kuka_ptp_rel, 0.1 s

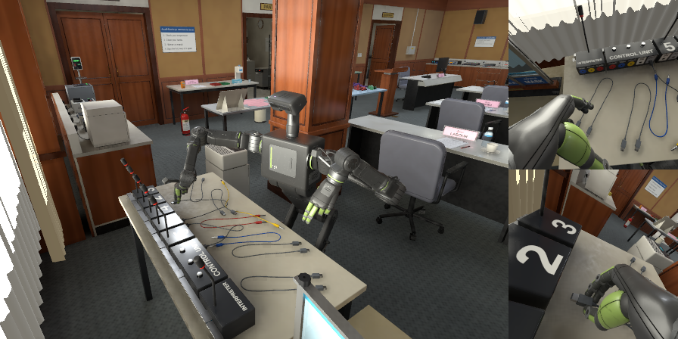R joints 103 56 -126 99 -109 100 -18, 435 -446 844, 11 -13 -99, -45 -89 7, 9, tips 15 34 124, 24 59 125, 6 57 125, -10 43 56, -22 42 51. L joints 72 77 -37 106 -78 102 -137, 380 344 1078, -33 -36 -87, -93 -1 36, 96, tips 15 12 123, 23 -106 124, 6 -106 125, -10 -40 66, -21 -39 60. Torso joints 363. Base. Camera 1225 779 1642, -69 -60 -40, -65 76 0

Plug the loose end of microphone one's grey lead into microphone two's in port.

R: PTP_REL {A1 -0.38, A2 -0.86, A3 0.27, A4 -2.04, A5 0.13, A6 -0.46, A7 -1.13}
R: GRIP(0.0)
L: PTP_REL {A1 -0.01, A2 0.06, A3 0.02, A4 0.06, A5 0.05, A6 -0.01, A7 0.02}
